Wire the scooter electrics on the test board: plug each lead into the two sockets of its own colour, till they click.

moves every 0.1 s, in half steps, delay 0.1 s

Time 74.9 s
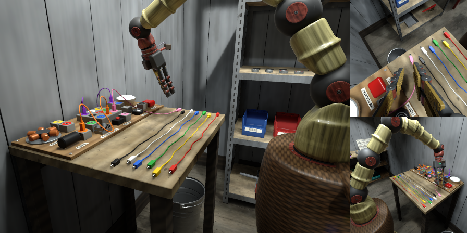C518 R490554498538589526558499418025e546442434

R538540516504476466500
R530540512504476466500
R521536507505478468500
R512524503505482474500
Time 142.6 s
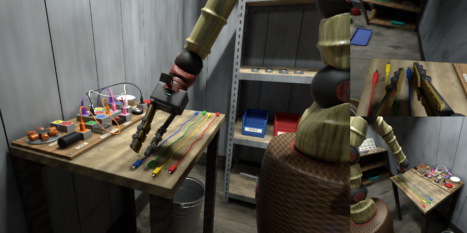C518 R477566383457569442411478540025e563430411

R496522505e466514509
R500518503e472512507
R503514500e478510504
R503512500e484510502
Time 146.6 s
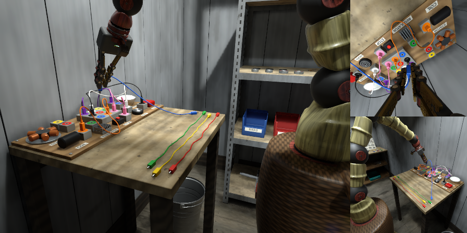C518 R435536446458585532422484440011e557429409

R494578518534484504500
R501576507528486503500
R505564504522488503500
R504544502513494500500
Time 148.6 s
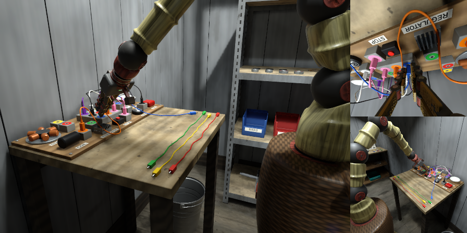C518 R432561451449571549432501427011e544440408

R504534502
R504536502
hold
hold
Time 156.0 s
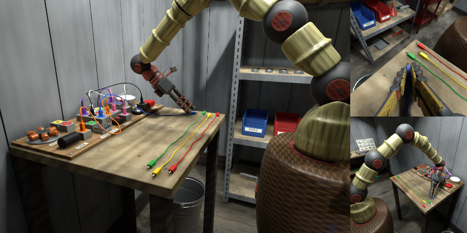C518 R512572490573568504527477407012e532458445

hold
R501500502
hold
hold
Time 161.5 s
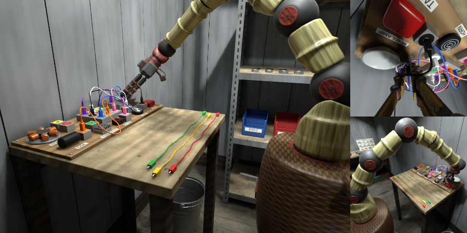C518 R441559506434571477529496404011e549453458

R485496487
R491496489
hold
hold
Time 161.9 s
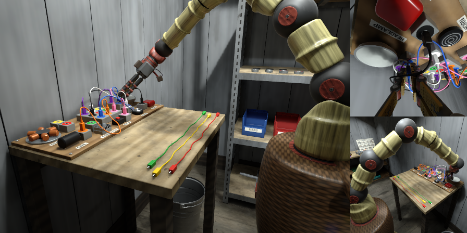C518 R438559504434571477529496404011e548453457

R502496499
hold
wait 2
R502500499
R502504499
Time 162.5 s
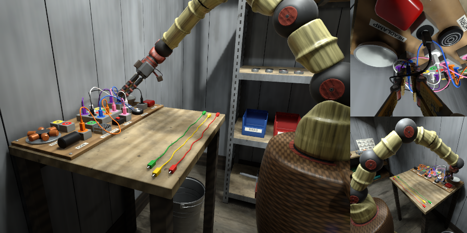C518 R438559504433571477529496404011e548453457

R500508497
R500512497
R502518496
R500524497
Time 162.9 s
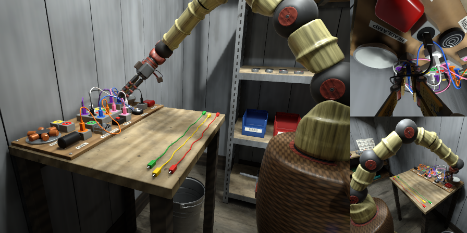C518 R438560504433571477529497404011e548454458

R500526497
R500528497
R500534497
R500536497
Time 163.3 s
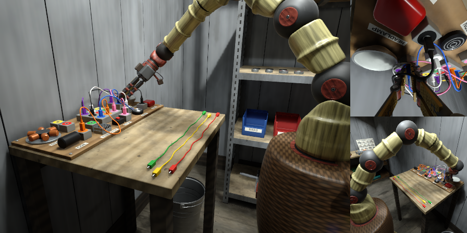C518 R439562504432569477530497405011e547456459

hold
hold
R499514496
R499498496
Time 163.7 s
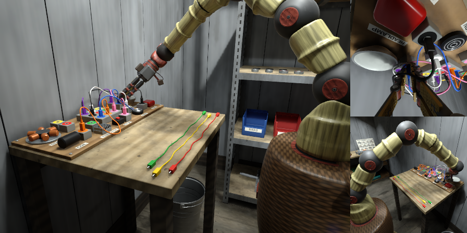C518 R439562504431569476530497405011e547456460

R499494496
hold
hold
R500496497501500502511
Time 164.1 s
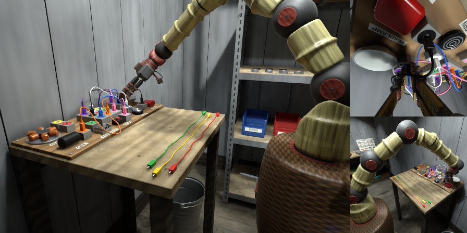C518 R438562504434571477529496404011e547455458

hold
hold
hold
hold
hold
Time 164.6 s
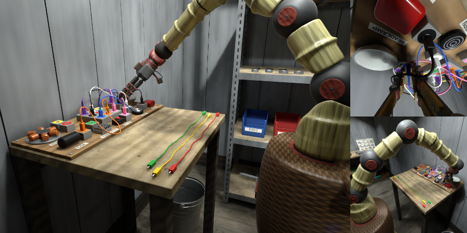C518 R438561504434571477529496404017e548454458

hold
hold
R503490498
R507476499
R507456499500500500503
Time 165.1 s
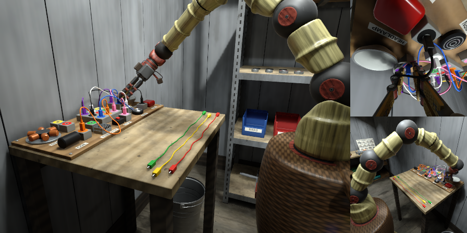C518 R438561504433571477529496404022e548454458

R503434498
R492422493
R481416489
R486426478498502497500
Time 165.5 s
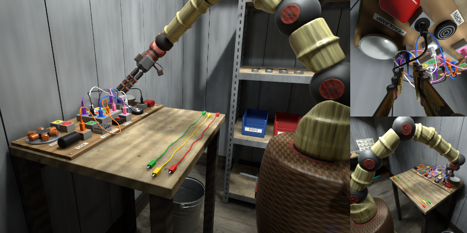C518 R438550504433571477529496404024e551450455

R499434466492508493500
R515448448485514491500
R527470431480520488500
R534490423478524484500
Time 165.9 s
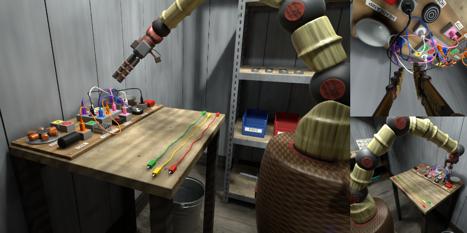C518 R438537498435572477524490403025e554443449

R534498423476526483500
R534500423475524481500
R534500423475524481500
R532498424476524483500
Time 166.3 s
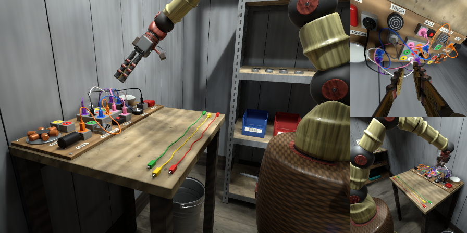C518 R444536482439576476504473404025e559436439

R532496424476524483500
R534498423476524483500
R534500423475524481500
R532500424474524482500
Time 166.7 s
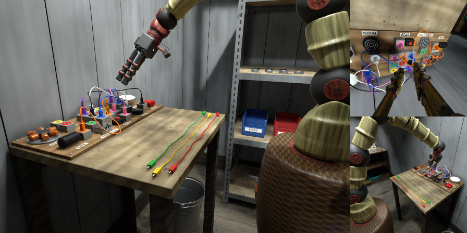C518 R451536467444579474483458411025e564431431

R533498426475524484500
R533502426476524483500
R533506426476524483500
R532514427474524482500
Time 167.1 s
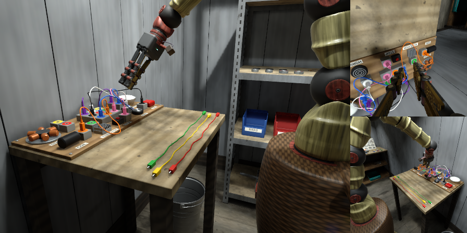C518 R457537451449580470462447424025e569427424

R532518430474524482500
R530520431474522482500
R533522431476522483500
R533522431476524483500
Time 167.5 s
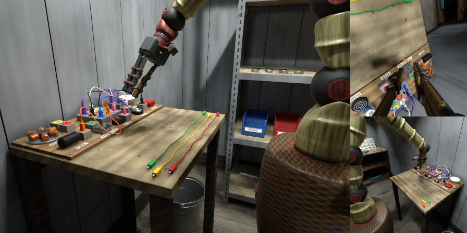C518 R463541436453581464443441442025e572425419

R533520431476526483500
R533522431475524484500
R531524433475524484500
R531524433474524482500
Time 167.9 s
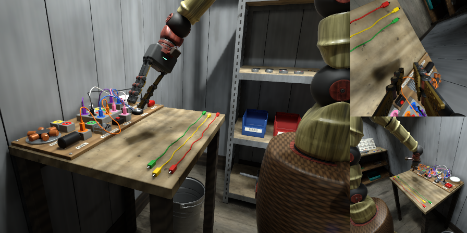C518 R469546422456580459427442464025e574424416

R531522433475524481500
R531522433476524483500
R533522431475524484500
R533524431475524484500
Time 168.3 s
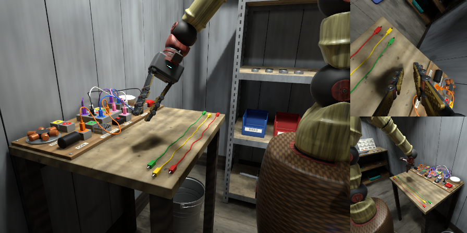C518 R476552405458578453415448491025e575424412

R531524433475524484500
R531526435476524483500
R532528437476524483500
R528532445475524484500e472508497
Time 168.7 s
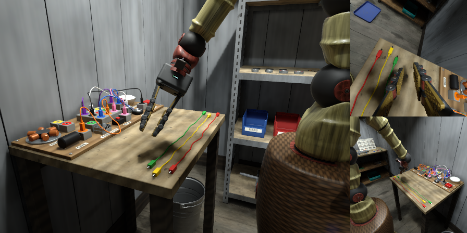C518 R481557393458575448410458511025e574425410

R521534458475526484500e463512501
R515528473478522484500e462514504
R509518485482518486500e471514505
R507508492487512493500e481510505
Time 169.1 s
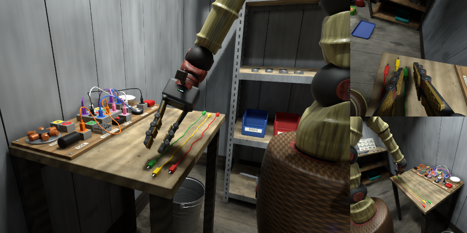C518 R485564384458571443410472533025e569427410

Re487506503
hold
hold
hold
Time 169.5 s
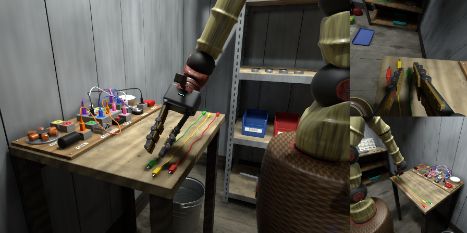C518 R486566383457569442411478540025e567427410

hold
R502496503
R504496505
hold
hold
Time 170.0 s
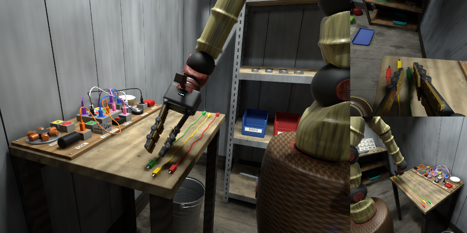C518 R486566383457569442411477539025e567428411

hold
R497510502500500500492
R494520505500498500500
R495526504
R500520503
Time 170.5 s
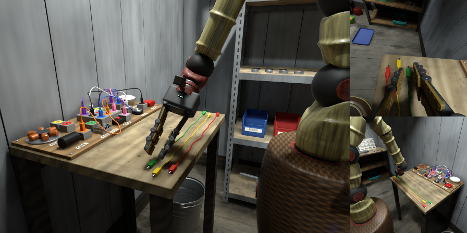C518 R485568383457569441411478539025e564429411

R503514500
R504510499500500500491
R503504500
hold
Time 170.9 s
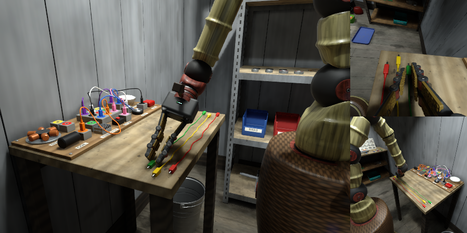C518 R485572384457569441411478539014e560431412

R503502500500500500486
hold
hold
hold
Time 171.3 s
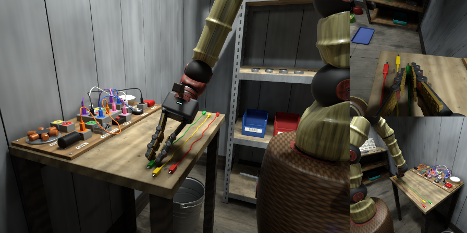C518 R485572384457568441411477539012e560431413

hold
hold
hold
hold
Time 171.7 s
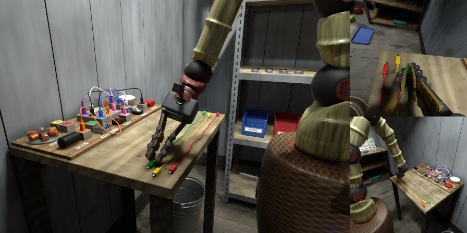C518 R484572384457568441411477539011e560431413

R503490500509498498500
R500474503518496496500
R489444509528492496500
R478422517533490497500
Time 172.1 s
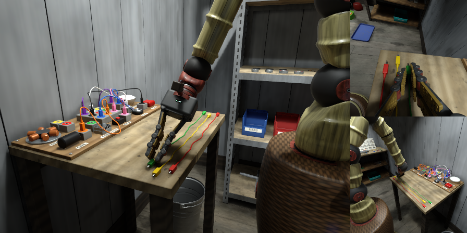C518 R484570384459572444410476536011e563429411

R465416527537488499500
R459422535537488499500
R452428540536488497500
R449432542536488497500
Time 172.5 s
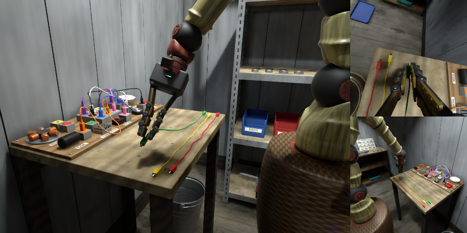C518 R478556388464585461407471522011e576422405

R450436544537490499500
R450438544537490499500
R449442545537488499500
R445448550539488498500
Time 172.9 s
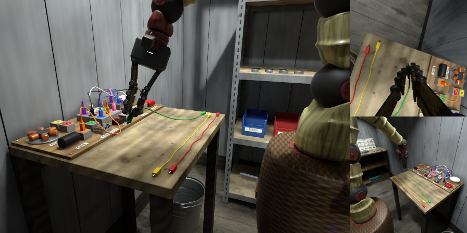C518 R468543397468593481405469507011e577420403

R442462555539490498500
R439472558537490499500
R437484559537490499500
R437488559537488499500
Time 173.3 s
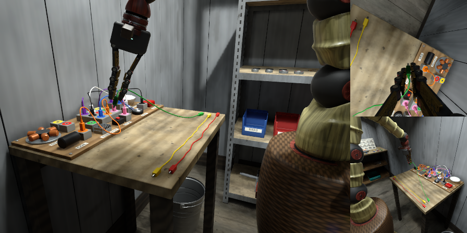C518 R455535408471596503405471491011e570422402

R437490559539488498500
R437490559540488499500
R438494561540490499500
R438502561537490499500
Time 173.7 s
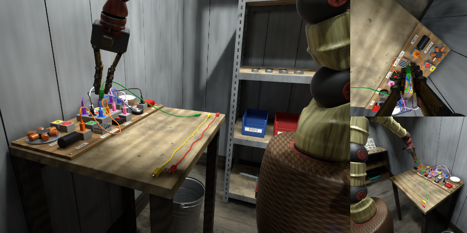C518 R440534421471592528406478474011e556428401

R443522554537488499500
R454546546539488498500
R472572529540488499500
R487584515537488499500
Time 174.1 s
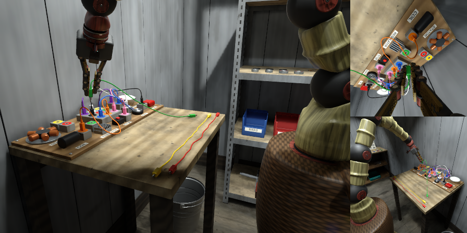C518 R430538430470584545408487464011e546434400

R496578505533490500500
R501562504524492499500
R502542503513496500500
R504524505
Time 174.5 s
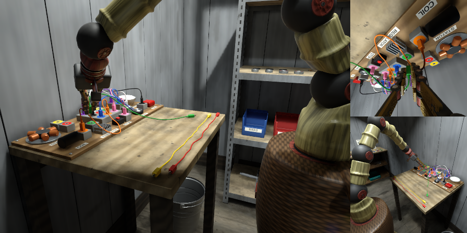C518 R427554432467572561411497455011e536442396

R504508505500500500500
hold
R503498500
hold
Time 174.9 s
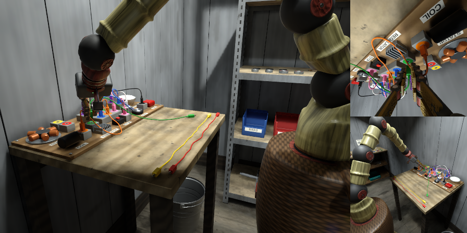C518 R428558433467571562411498455011e534443396

hold
hold
R502502503
R501506504
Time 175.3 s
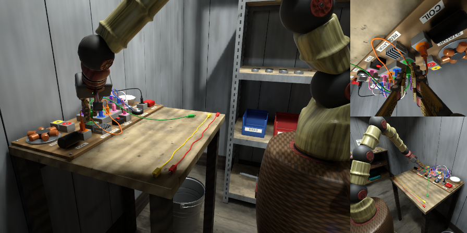C518 R428558432467571562411498455011e534444395

R501510504
R501510502
R503512500
R503518500
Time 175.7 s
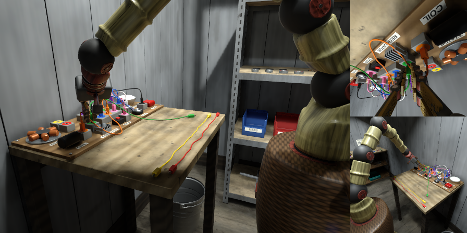C518 R427560433467571562411498455011e533445396

R504524502
R503528500
R502534503
R502534503
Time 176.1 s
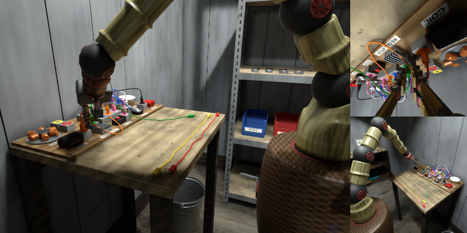C518 R427562433466570563411497455011e531446395

R502534503
hold
hold
R502514503
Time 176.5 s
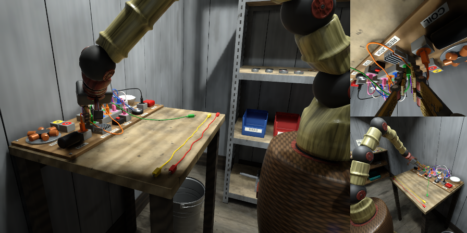C518 R427562433466569564410497456011e530447395

R502498503
R502494503
hold
hold
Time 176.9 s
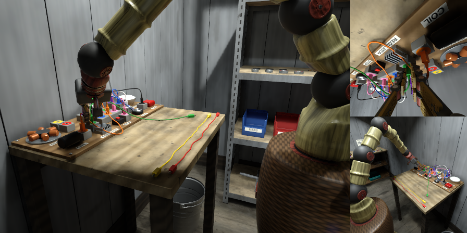C518 R427562433468571562411498455011e531446395

R503496500501498502511
hold
hold
R503494500498500501500
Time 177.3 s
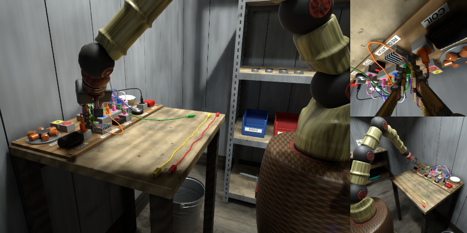C518 R427562433467571563411498455011e532446395

hold
R502496503
R504496502
R504486499
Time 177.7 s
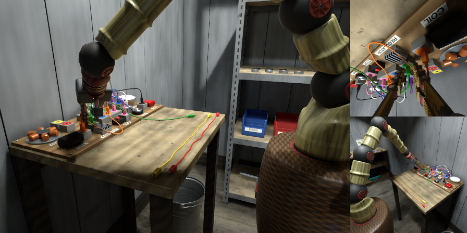C518 R427562433467571562411498455022e532445395

R506472495500500500503
R505454496
R503440500
R497432510
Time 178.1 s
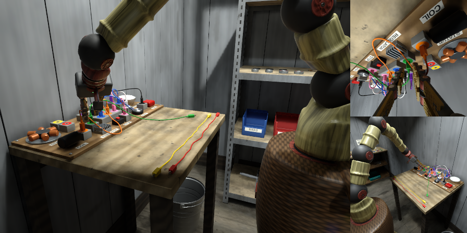C518 R428556432467571562411498455022e534443395

R496432518
R497434522499494493500
R506434521500488487500
R527444522500480480500
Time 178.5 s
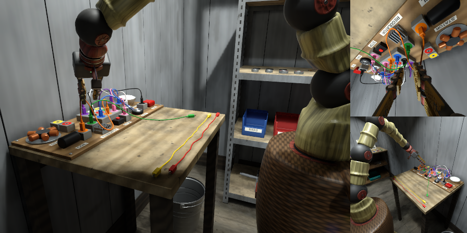C518 R427541436467573561413502451025e541437398

R548462523499476476500
R560478525499474473500
R564490526498472471500
R565496528498472471500
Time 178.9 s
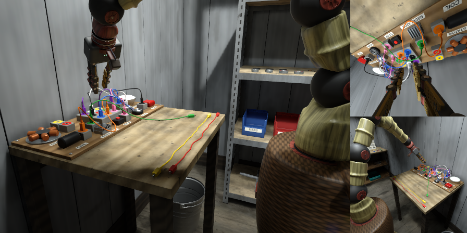C518 R436536440470578555423514438025e549432401

R565496528498474471500
R564496526498474471500
R562498528499474470500
R562498528499474470500
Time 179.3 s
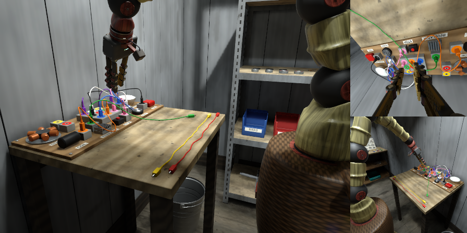C518 R449536445477584548441527424025e557428404

R562498528498474471500
R564496526498472471500
R565496528498472471500
R564496526499474470500
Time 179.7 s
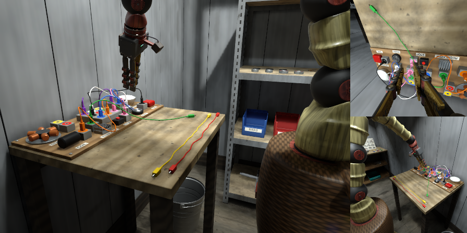C518 R463536451486589543467537413025e565425407

R562500528499474470500
R559504527499474473500
R561508526498474471500
R561514526499472470500
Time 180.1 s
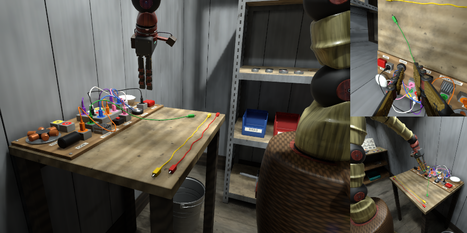C518 R474537456495591540488540409025e568424409

R558516526499472470500
R557518524498474471500
R558520523498474471500
R557520524499474473500
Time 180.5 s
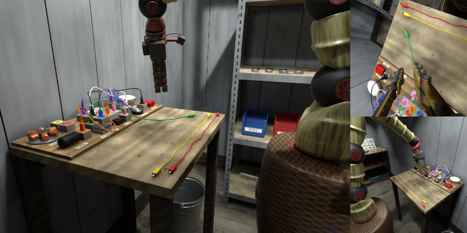C518 R486541461507592539515538409025e569423410

R557520524501472472500
R558520526499472470500
R557522524498474471500
R557522524499474473500
